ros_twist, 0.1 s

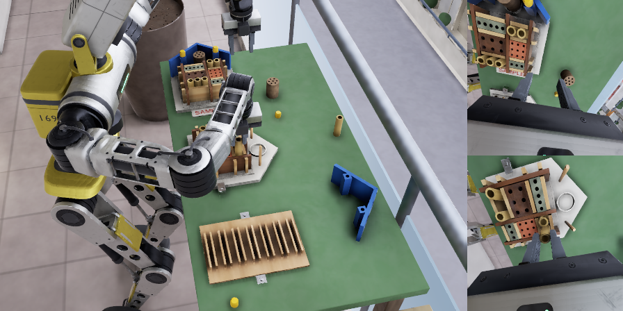R 396 -2 123, -3 11 -99, 96 29 0, 21. L 376 343 172, 1 0 -100, 96 28 1, 49. Base. Camera 487 -951 1112, -7 67 -74, 100 9 -2

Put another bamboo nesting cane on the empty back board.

right_twist: {linear: {x: 0.001, y: 0.000, z: -0.100}, angular: {x: 0.00, y: 0.00, z: 0.00}}
right_gripper: {position: 0.000}
left_twist: {linear: {x: 0.000, y: 0.000, z: 0.000}, angular: {x: 0.00, y: 0.00, z: 0.00}}
left_gripper: {position: 0.049}
cmd_vel: {linear: {x: 0.000, y: 0.000}, angular: {z: 0.00}}
